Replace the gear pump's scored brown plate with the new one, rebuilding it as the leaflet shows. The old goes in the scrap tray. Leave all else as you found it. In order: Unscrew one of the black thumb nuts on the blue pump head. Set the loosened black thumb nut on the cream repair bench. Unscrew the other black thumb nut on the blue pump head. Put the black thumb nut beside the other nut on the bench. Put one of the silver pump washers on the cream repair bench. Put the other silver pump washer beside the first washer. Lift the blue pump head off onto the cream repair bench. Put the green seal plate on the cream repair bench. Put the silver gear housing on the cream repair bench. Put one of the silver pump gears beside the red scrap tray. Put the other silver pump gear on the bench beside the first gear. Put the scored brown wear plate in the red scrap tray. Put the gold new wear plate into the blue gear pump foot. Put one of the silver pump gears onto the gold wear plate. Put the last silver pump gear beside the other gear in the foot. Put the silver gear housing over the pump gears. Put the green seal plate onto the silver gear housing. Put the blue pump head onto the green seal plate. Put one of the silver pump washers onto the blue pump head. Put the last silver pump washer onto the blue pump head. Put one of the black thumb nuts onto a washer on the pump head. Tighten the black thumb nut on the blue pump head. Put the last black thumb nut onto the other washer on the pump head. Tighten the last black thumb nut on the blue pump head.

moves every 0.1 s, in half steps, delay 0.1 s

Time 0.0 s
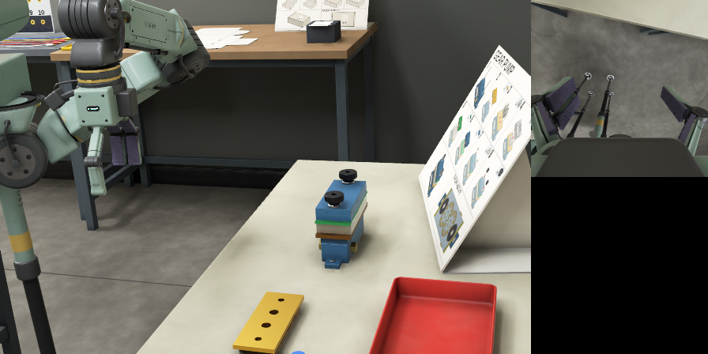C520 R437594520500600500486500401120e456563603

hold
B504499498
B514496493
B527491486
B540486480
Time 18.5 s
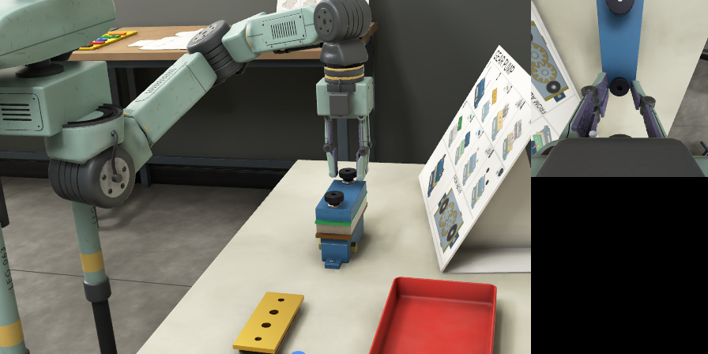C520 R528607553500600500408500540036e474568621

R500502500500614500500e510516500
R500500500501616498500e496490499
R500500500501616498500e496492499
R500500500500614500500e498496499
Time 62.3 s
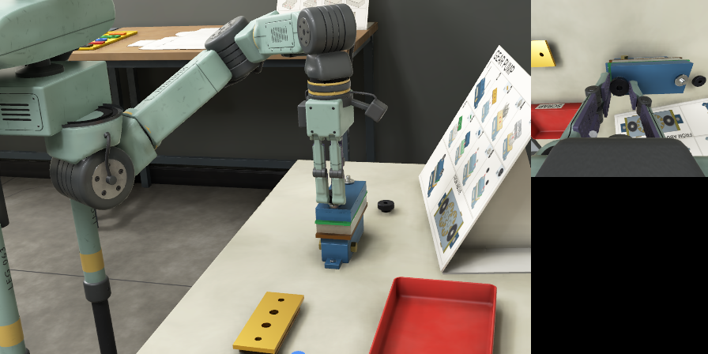C520 R520607528501600500525500597028e483564608

R499502502499384502500e503504500
R500500500500386500500e500498500
R500500500500386500500e502502501
R500500500500388500500e504508501
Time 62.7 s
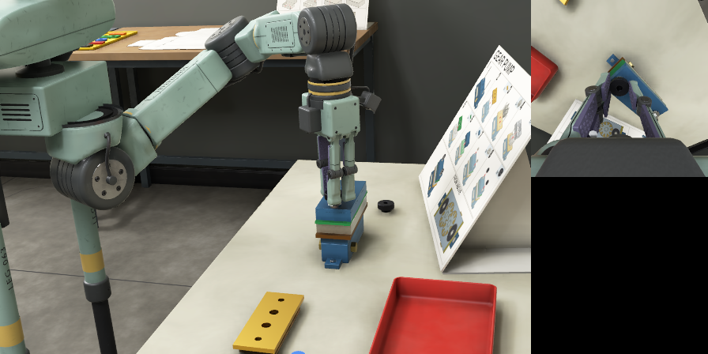C520 R520606528500600500438500578028e483564608

R500500500499384502500e500502500
R500500500499392502500
R500500500500430500500
hold
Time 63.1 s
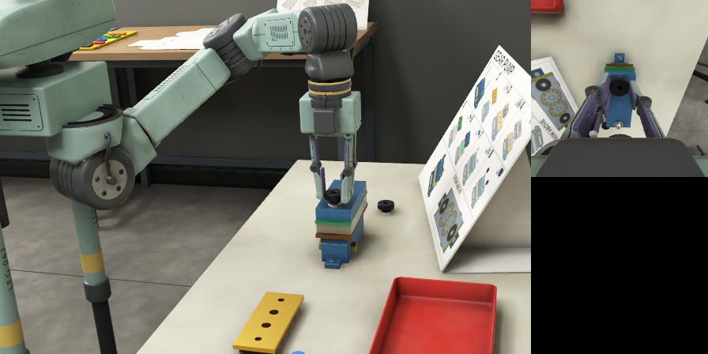C520 R520606528500600500402500522028e482563608

hold
R500502500500500500500
R500502500500500500510
R500502500500500500508
hold
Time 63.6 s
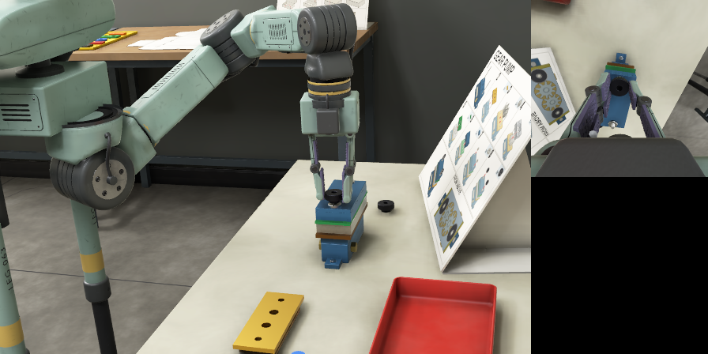C520 R520607528500600500401500517030e481561608

hold
R500498500500508500500
R500498500500546500500e516526502
R500500500500588500500
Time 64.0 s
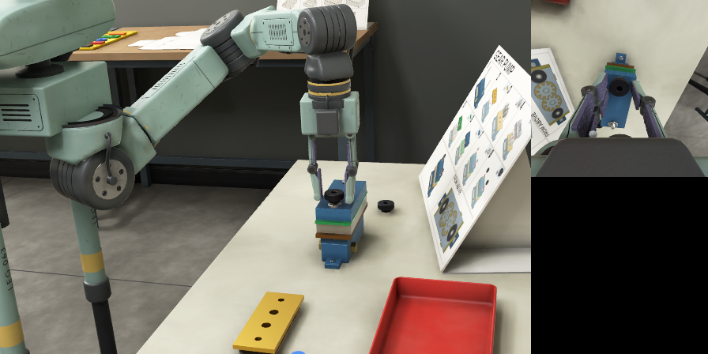C520 R520606528500600500402500522036e483563608

R500502500500610500500
R500500500501614498500
R500500500501616498500
R501500498500614500500e512520497
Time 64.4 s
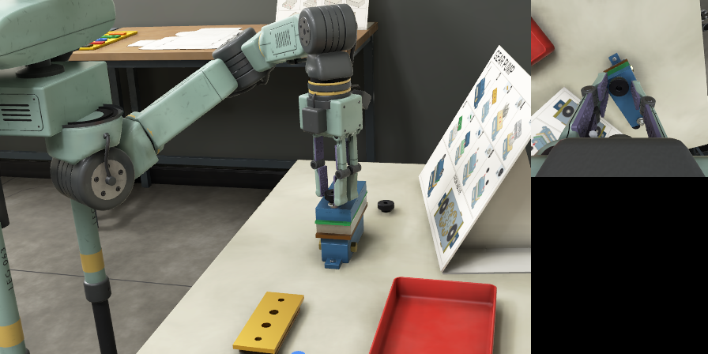C520 R520607528500600500438500578036e487571608

R501502498500614500500e500498500
R500500500501612498500e500498500
R499500502501614498500e500500500
R500500500500614500500e501502498
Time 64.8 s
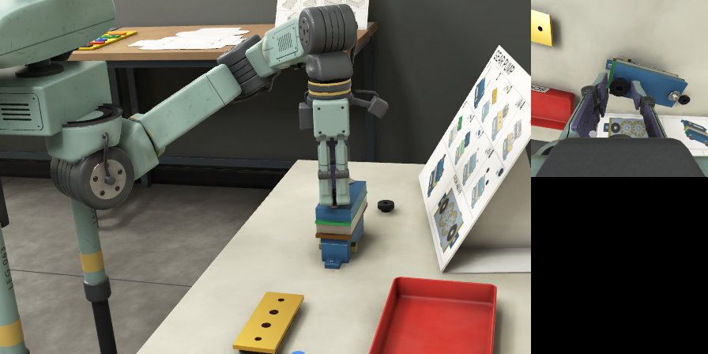C520 R520607528500600500526500597036e489573608

R500500500500614500500e497496500
R500500500500616500500e499500502
R500500500500614500500e497496500
R500500500500616500500e503504500
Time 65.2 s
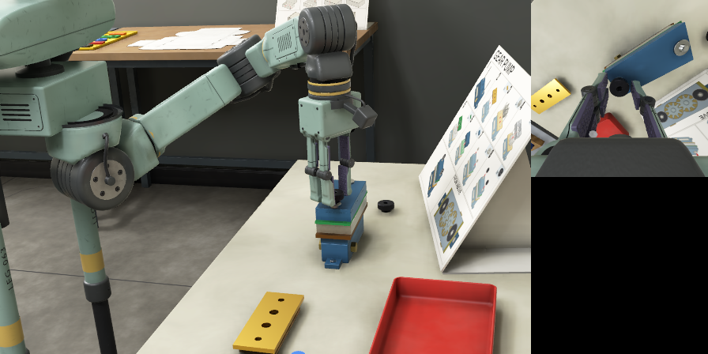C520 R520607528500600500583500556036e488573608

R500500500500616500500e500500500
R500500500500614500500e497496500
R500500500500614500500e500500500
R500500500500614500500e502502501
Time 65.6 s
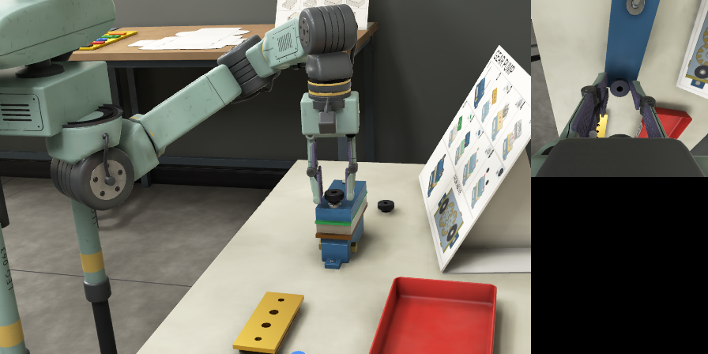C520 R520607528500600500597500476036e488573608

R500500500500616500500e503504500
R500500500500612500500e497496500
R500500500500614500500e502506501
R500500500500614500500e500500500
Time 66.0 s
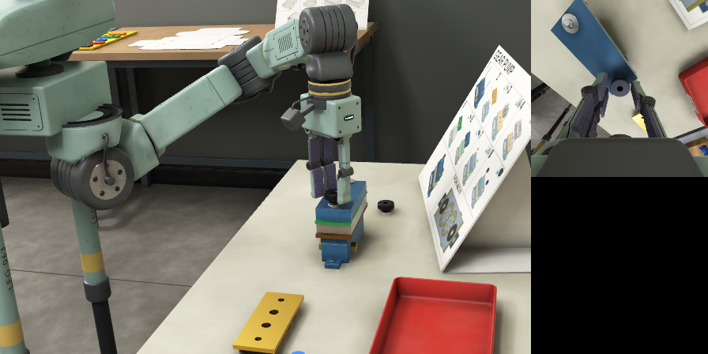C520 R520607528500600500540500408036e489573608

R501500498500616500500e502504501
R500500500501614498500e497496500
R500500500498616499500e506512499
R500500500500608500500e508516499
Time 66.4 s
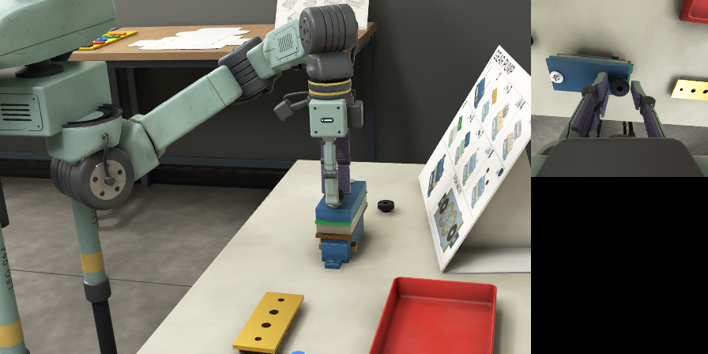C520 R520607528500600500469500405036e489573608

R500500500500568500500
Re500500500
R500500500500504500500
R500500500500500500487
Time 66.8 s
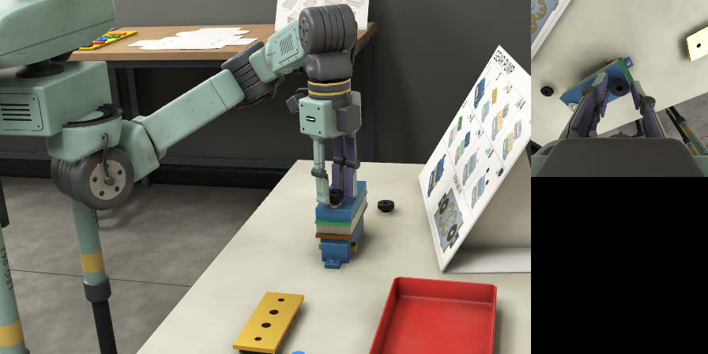C520 R520607528500600500426500433036e490576608

hold
hold
hold
hold
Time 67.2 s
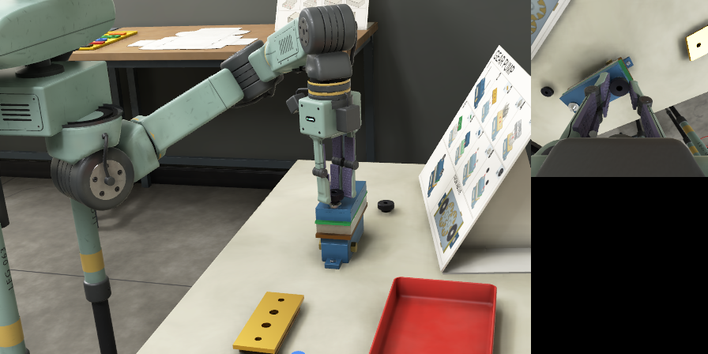C520 R520607528500600500426500433029e490575608

hold
R502500501500500500491
hold
R502500501500492500500
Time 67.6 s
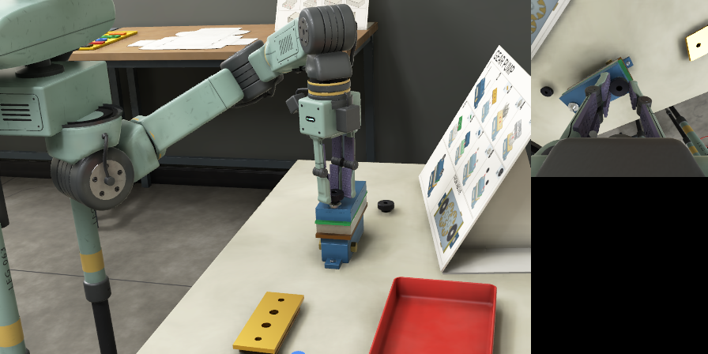C520 R520607528500600500426500433028e490575608

R500500500500454500500
R500500500500412500500
R502500501500388500500e472450504
R502500501500386500500
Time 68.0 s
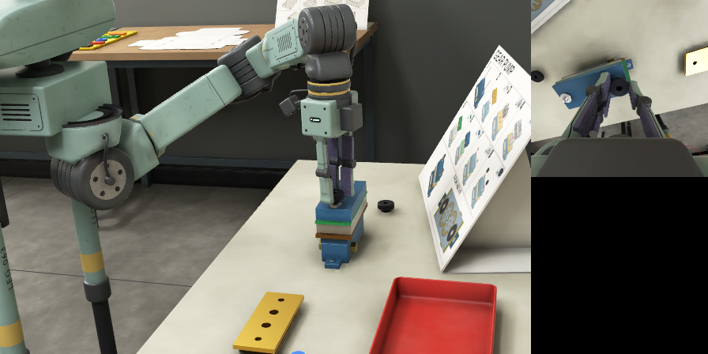C520 R520607528500600500450500413028e488572608

R502500501500386500500e480466500
R502500501500384500500e488480499
R502500501500384500500e500498500
R500500503499384502500e499500502
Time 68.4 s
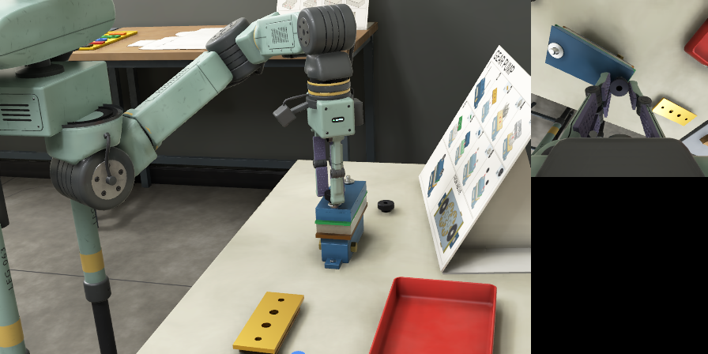C520 R520607528500600500530500404028e484564608

R500500503499384502500e500502500
R500500503500384500500e500502500
R499500502500386500500e497496500
R499500502500384500500e500500500
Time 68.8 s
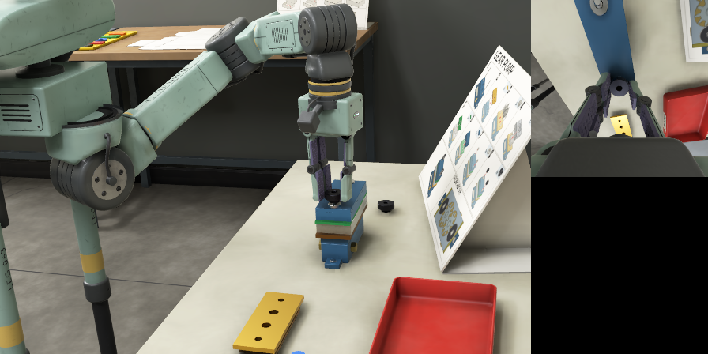C520 R520607528500600500595500468028e483564608

R499500502500386500500e500498500
R499500502500388500500e500500500
R499500502500386500500e501502498
R499500502499384502500e503506500
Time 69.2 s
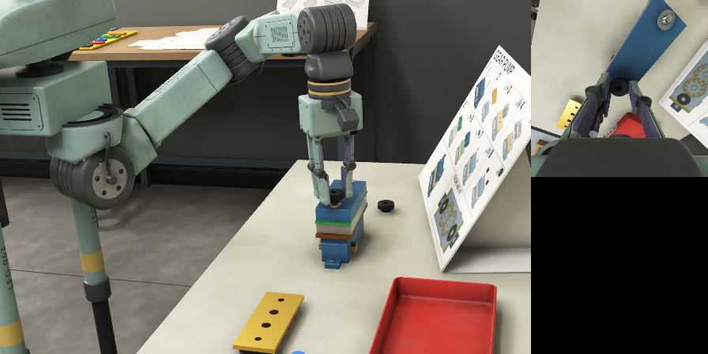C520 R520606528501600500589500547028e483564608

R499500502499384502500e504506501
R499500502499386502500e504506501
R499500502499384502500e500500500
R500500500499384502500e501502498
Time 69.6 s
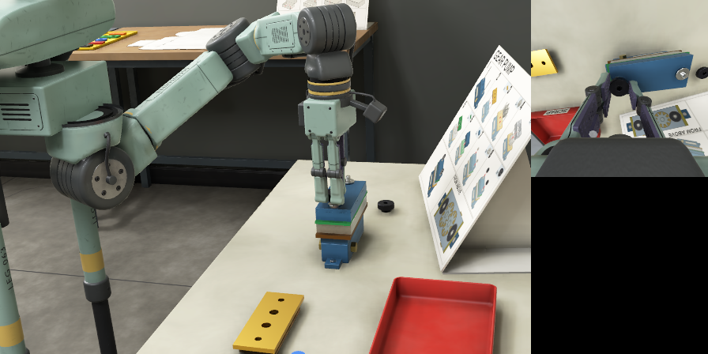C520 R520606528501600500535500594028e484565608

R500500500499384502500e498498499
R500500500499386502500e500502500
R500500500500384500500e502504501
R500500500500384500500e500498500
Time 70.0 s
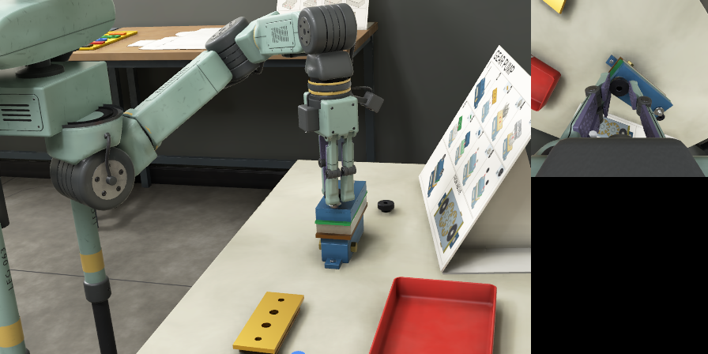C520 R520606528500600500455500589028e483565608

R500500500500386500500e497494500
R500500500500394500500e494492501
R500500500500432500500
R500500500500474500500
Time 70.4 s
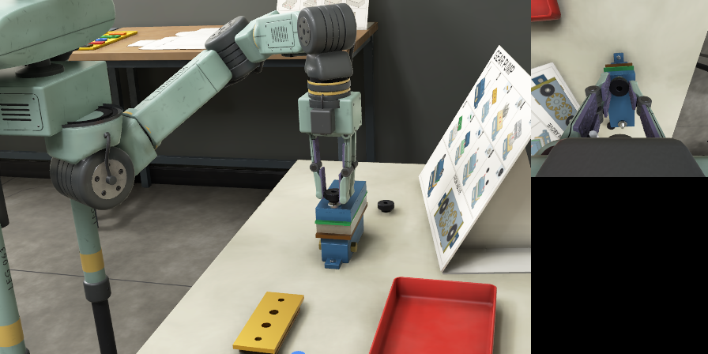C520 R520606528500600500404500529028e483564608

hold
hold
R500500500500500500510
R500500500500500500508
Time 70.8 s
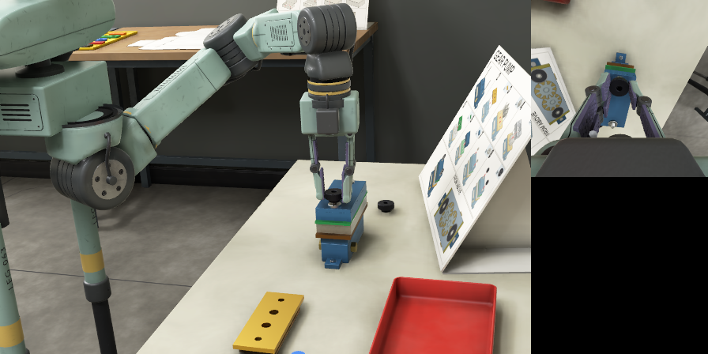C520 R520606528500600500402500517028e483563608

hold
hold
R500500500500508500500
R500500500500546500500
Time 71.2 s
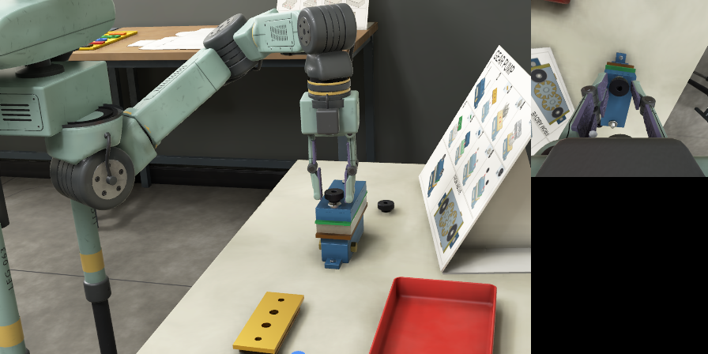C520 R520606528500600500402500518036e483563608

R500500500500586500500
R500500500500608500500e530552500
R500500500500614500500
R501502498500616500500e514524498
